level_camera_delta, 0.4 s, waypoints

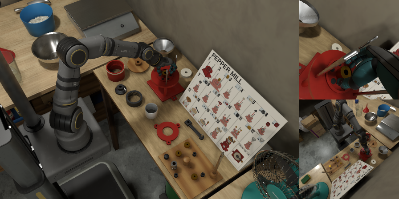R 73 1068 923, 1 100 2, 94 -2 34, 38, tips 13 14 104, 18 65 105, 3 65 105. Base. Camera 1183, 0 81 58, 100 0 0

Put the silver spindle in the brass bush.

R500392500500500500501t500499500i500500500m500500500 B500500500
